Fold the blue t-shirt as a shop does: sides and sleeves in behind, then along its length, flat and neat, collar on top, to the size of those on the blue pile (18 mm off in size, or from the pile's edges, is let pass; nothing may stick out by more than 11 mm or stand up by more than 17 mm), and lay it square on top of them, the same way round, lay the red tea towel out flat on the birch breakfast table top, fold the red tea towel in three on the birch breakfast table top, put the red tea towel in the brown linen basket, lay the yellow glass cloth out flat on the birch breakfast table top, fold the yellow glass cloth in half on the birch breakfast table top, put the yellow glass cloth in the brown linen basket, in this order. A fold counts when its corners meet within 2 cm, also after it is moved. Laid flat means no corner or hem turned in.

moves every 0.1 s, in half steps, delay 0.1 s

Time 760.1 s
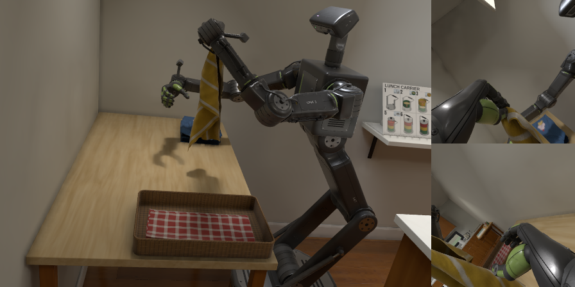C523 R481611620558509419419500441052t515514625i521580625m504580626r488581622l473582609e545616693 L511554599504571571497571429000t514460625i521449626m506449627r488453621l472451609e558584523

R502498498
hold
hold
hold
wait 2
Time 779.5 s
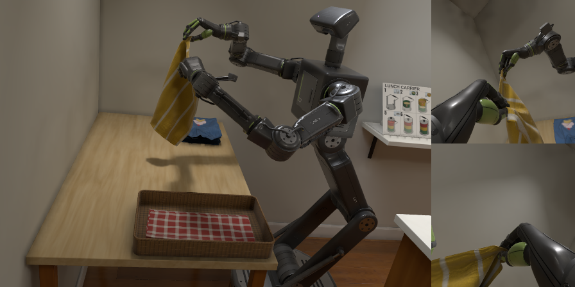C523 R483554624425562477441421482000t512541625i518554626m502549626r488547622l473549609e543578709 L493583595486556582535580452000t515460625i521449626m506449627r488453621l472451609e568607516

L502498500
Lt504468484i498519491m499510494l500499500
L502500498502498498500t503483492i500506497m499500497r499491502l499493501
L503504495505496493500t501509499i500486501m499484499r499477502l498479502
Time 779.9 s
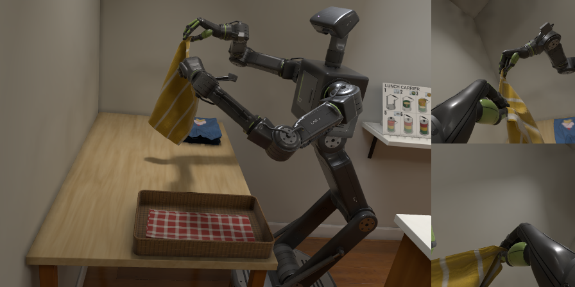C523 R483554624425562477441421482000t512541625i518554626m502549626r488547622l473549609e543578709 L493583594486556582535580451000t514460625i521449626m506449627r488453621l472451609e568607516

L505506491509494491500t500526501i500475500m500476500r499469500l499472501
L505506491508492489500t501531501i499472499m500479499r500474500
L505506493508492489500t500523500i499481499m500486499r501487499l502485498
L503506495507494491500t500508499m500492499r501495499l502493498
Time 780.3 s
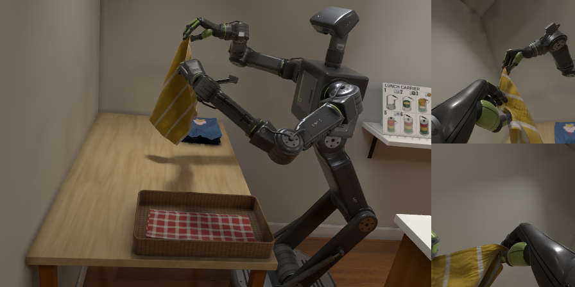C523 R483554624425562477441421482000t512541625i518554626m502549626r488547622l473549609e543577709 L493584593486553584542580457037t515479625i522428626m504427626r487424622l470425611e571609514

L501504496505496493500i500498500l502495499
L503502495505496495500
L506506489507494493500l500499500
L507514479510492488500
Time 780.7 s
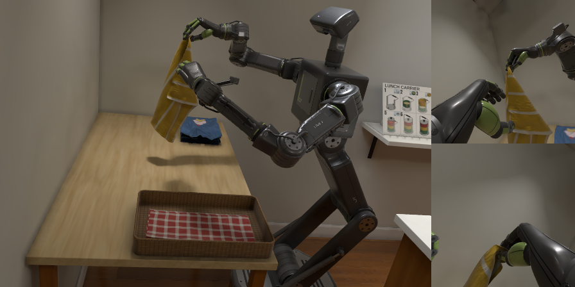C523 R483554624425562477441421482000t512541625i518554626m502549626r488547622l473549609e543577709 L493586592486549586548579462053t515487624i521420625m504420625r488419622l473417610e573611513

L509522466514490482500
L510528458517486479500
L512528458519484477500
L511530462519484477500e543512474
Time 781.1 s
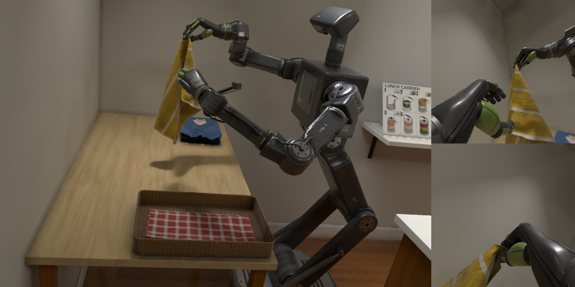C523 R483554624425562477441421482000t512541625i518554626m502549626r488547622l473549609e543578709 L494590585484543589560576474053t515487624i521420625m504420625r488419621l472417609e580615508

Re500498502 L510530470519486477500
L509530476517486477500
L508530487517486475500
L507532493517484475500
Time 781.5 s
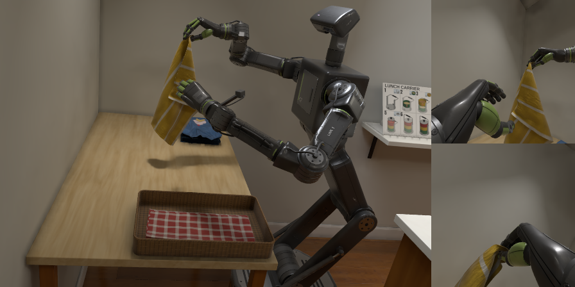C523 R483554624425562477441421482000t512541625i518554626m502549626r488547622l473549609e543577709 L496596578481533592575566492053t515487624i521420625m504420625r488419621l472417609e589617504

L508530499517484475500
L508530501517486475500
L507530503517486475500
L505530505517484475500
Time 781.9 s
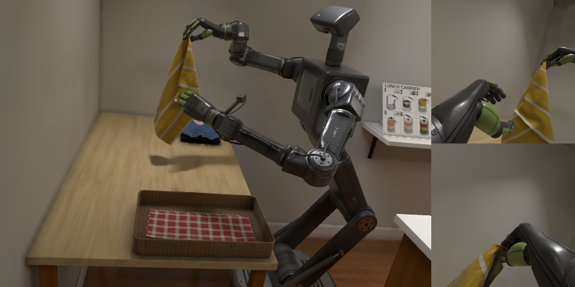C523 R483554624425562477441421482000t512541625i518554626m502549626r488547622l473549609e543577709 L496603577476527593585553507053t515487624i521420625m504420625r488419621l472417609e595617500

L507528505517484477500
L507526505517486477500
L507528505517486477500
L507528505517484477500
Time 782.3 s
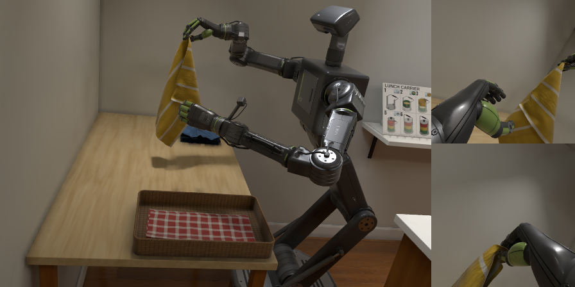C523 R483554624425562477441421482000t512541625i518554626m502549626r488547622l473549609e543577709 L497610578469518593591532524053t515487624i521420625m504420625r488419621l472417609e598614497

L507528507519484477500e492478489
L507526509519484477500e489482494
L507524507515486480500
L505516507512488484500
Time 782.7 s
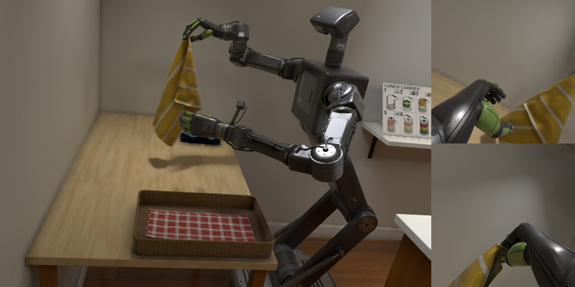C523 R483555624425562478441422482000t512541625i518554626m502549626r488547622l473549609e543578709 L498616579461512591592512538053t515487624i521420625m504420625r488419621l472417609e597610495

L505514507508492489500
L503508508507494493500
hold
hold
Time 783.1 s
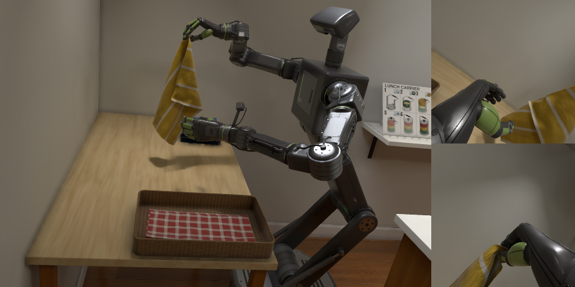C523 R483554624425562477441421482000t512541625i518554626m502549626r488547622l473549609e543577709 L498619579456509589590501544053t515487624i521420625m504420625r488419621l472417609e596610496

hold
hold
hold
hold
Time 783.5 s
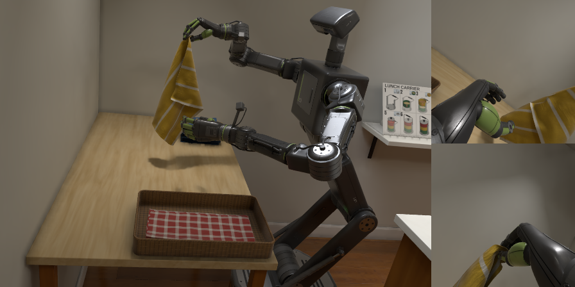C523 R483554624425562477441421482000t512541625i518554626m502549626r488547622l473549609e543577709 L498620580455509589589500545053t515487624i521420625m504420625r488419621l472417609e595610496

hold
hold
hold
hold
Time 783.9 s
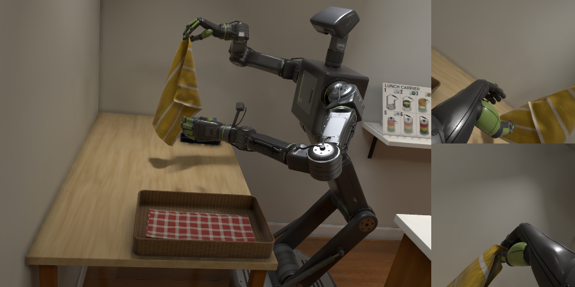C523 R483554624425562477441421482000t512541625i518554626m502549626r488547622l473549609e543577709 L498619580455509589589500545053t515487624i521420625m504420625r488419621l472417609e595610496

hold
hold
hold
hold
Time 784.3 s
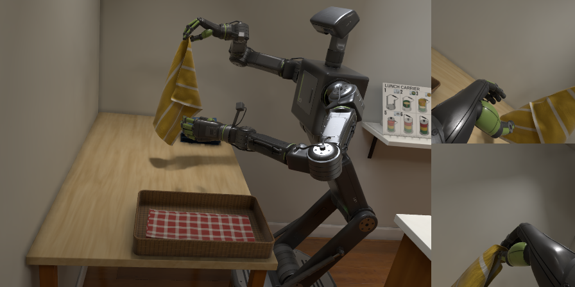C523 R483554624425562477441421482000t512541625i518554626m502549626r488547622l473549609e543577709 L498619580455509589589500545053t515487624i521420625m504420625r488419621l472417609e595610496

hold
hold
hold
hold
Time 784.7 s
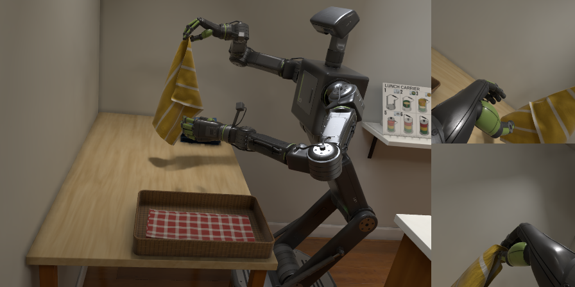C523 R483554624425562477441421482000t512541625i518554626m502549626r488547622l473549609e543577709 L498619580455509589589500545053t515487624i521420625m504420625r488419621l472417609e595610496

hold
hold
hold
hold
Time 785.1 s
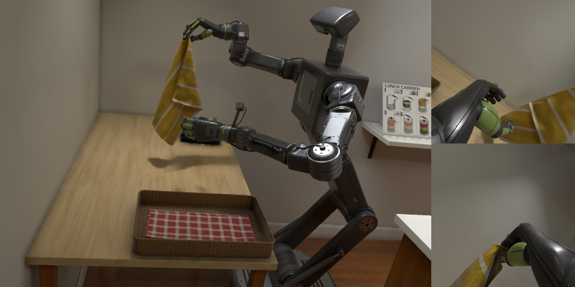C523 R483554624425562477441421482000t512541625i518554626m502549626r488547622l473549609e543577709 L498619580455509589589500545053t515487624i521420625m504420625r488419621l472417609e595610496

hold
hold
hold
hold
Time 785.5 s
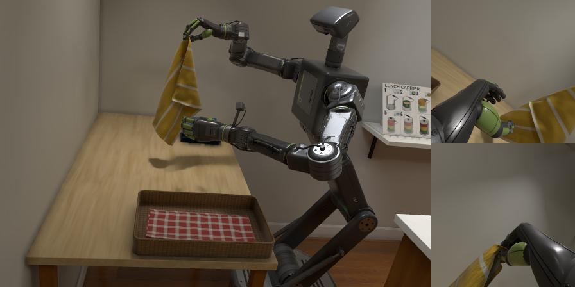C523 R483554624425562477441421482000t512541625i518554626m502549626r488547622l473549609e543577709 L498619580455509589589500545053t515487624i521420625m504420625r488419621l472417609e595610496

hold
hold
hold
hold
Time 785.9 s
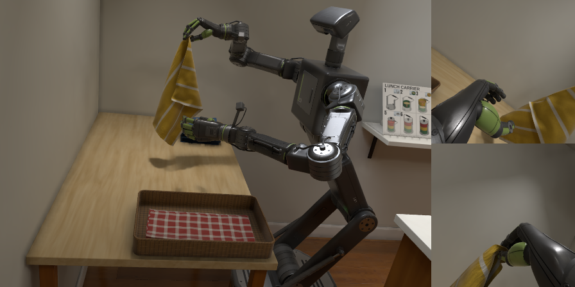C523 R483554624425562477441421482000t512541625i518554626m502549626r488547622l473549609e543577709 L498619580455509589589500545053t515487624i521420625m504420625r488419621l472417609e595610496

hold
hold
hold
R502498502500498502500 L502498502502500498500t500495500i500505500m500505500r500505500l500504500
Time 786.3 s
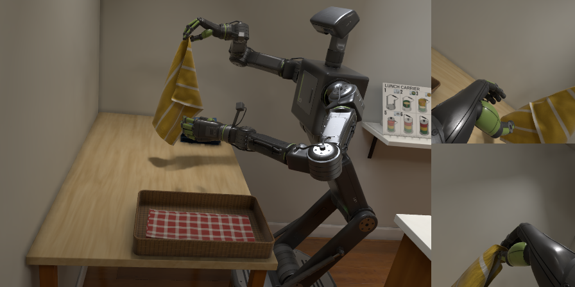C523 R483554624425562477441421482000t512541625i518554626m502549626r488547622l473549609e543577709 L498619580455509589589500545053t515487624i521420625m504420625r488419621l472417609e595610496

R502498502500494502500 L502498502503502495500
R503498504500490500500 L500496502507504491500t500495500i500505500r500505500l500504500e491480495
R503498504500488500500e511498521 L498494502510504488500t500496500i500505500m500505500r500505500l500504500
R501498504500486500500 L497494505512504484500t500496500l500504500e485470496
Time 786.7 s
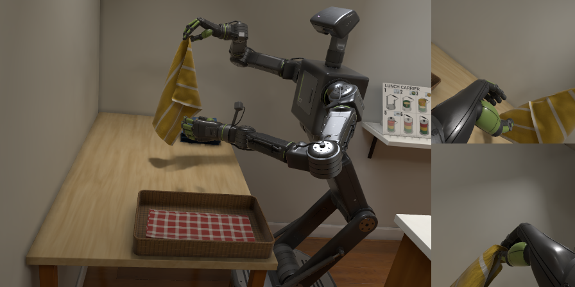C523 R483554624426562474442421479000t512541625i518554626m502549626r488547622l473549609e544578710 L498619580457507590590494543043t515482624i521425626m504424625r488424622l472421609e595608496

R501498504500482500500 L499494506512506482500t500498500i500502500m500501500
R501498504500482500500 L497492507512508482500t501488498i500507499m500502500e483462496
R501498504498482500500 L497496507514506482500t500497500i500503500m500501500e482464499
R503498504498482500500 L497494507514506482500t501490498i500506499m500504499
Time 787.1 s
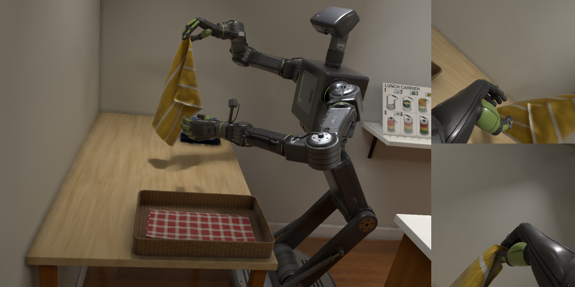C523 R483554624429562465445421472000t512541625i518554626m502549626r488547622l473549609e547578715 L497618581462504592590478538032t516475624i521430625m504428625r488427621l472425609e592601495

R503498504500482500500 L497494508514506482500t499505501i500497500m500500501
R503498504500480500500 L497494510514506482500m500499500
R501498504500480500500 L497496510514508482500
R500500502500482500500 L497496510514508482500
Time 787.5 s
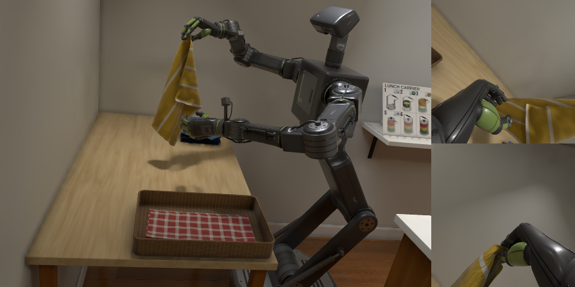C523 R483554624435562455450421465000t512541625i518554626m502549626r488547622l473549609e549579719 L497618583466499594587462531033t515477624i521429625m504428625r488427621l472425609e588594495

R500498502500482500500 L497494510514506482500
R502498502500482500500 L496494511514506482500
R503496504498482500500 L496494511512506482500
R503498504500482500500 L498494512512506482500
